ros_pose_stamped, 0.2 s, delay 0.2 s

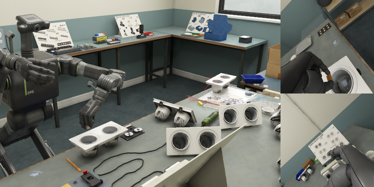R 530 -153 1241, 56 80 -21, 81 -58 -4, 96, tips 15 -12 123, 21 106 124, 4 106 125, -13 107 122, -28 104 102. L 507 15 917, 0 -1 -100, 3 100 -1, 5, tips 15 -33 124, 15 -62 125, 6 -44 71, -9 -40 63, -21 -39 57. Base. Camera 1499 -721 1572, -62 69 -37, 74 67 1
right_pose: {position: {x: 0.5295, y: -0.1532, z: 1.2409}, orientation: {x: -0.697, y: -0.346, z: -0.551, w: 0.302}}
right_gripper: {position: 0.0960}
right_thumb: {thumb_x: 0.0149, thumb_y: -0.0120, thumb_z: 0.1231}
right_index: {index_x: 0.0211, index_y: 0.1056, index_z: 0.1242}
right_middle: {middle_x: 0.0039, middle_y: 0.1063, middle_z: 0.1253}
right_ring: {ring_x: -0.0125, ring_y: 0.1067, ring_z: 0.1216}
right_little: {little_x: -0.0281, little_y: 0.1044, little_z: 0.1022}
left_pose: {position: {x: 0.5073, y: 0.0151, z: 0.9170}, orientation: {x: -0.013, y: -1.000, z: 0.004, w: 0.000}}
left_gripper: {position: 0.0052}
left_thumb: {thumb_x: 0.0148, thumb_y: -0.0330, thumb_z: 0.1244}
left_index: {index_x: 0.0153, index_y: -0.0624, index_z: 0.1249}
left_middle: {middle_x: 0.0063, middle_y: -0.0440, middle_z: 0.0709}
left_ring: {ring_x: -0.0095, ring_y: -0.0404, ring_z: 0.0631}
left_little: {little_x: -0.0209, little_y: -0.0393, little_z: 0.0569}
base: {forward: 0.0000, left: 0.0000, turn_left: 0.000}

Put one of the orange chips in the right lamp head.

right_pose: {position: {x: 0.5296, y: -0.1531, z: 1.2408}, orientation: {x: -0.697, y: -0.346, z: -0.552, w: 0.301}}
left_pose: {position: {x: 0.5059, y: 0.0149, z: 0.8683}, orientation: {x: -0.013, y: -1.000, z: 0.005, w: 0.000}}
left_gripper: {position: 0.0017}
left_thumb: {thumb_x: 0.0148, thumb_y: -0.0353, thumb_z: 0.1238}
left_index: {index_x: 0.0153, index_y: -0.0606, index_z: 0.1244}
left_middle: {middle_x: 0.0062, middle_y: -0.0437, middle_z: 0.0712}
left_ring: {ring_x: -0.0096, ring_y: -0.0405, ring_z: 0.0630}
left_little: {little_x: -0.0205, little_y: -0.0394, little_z: 0.0568}
base: {forward: -0.0001, left: 0.0001, turn_left: 0.000}
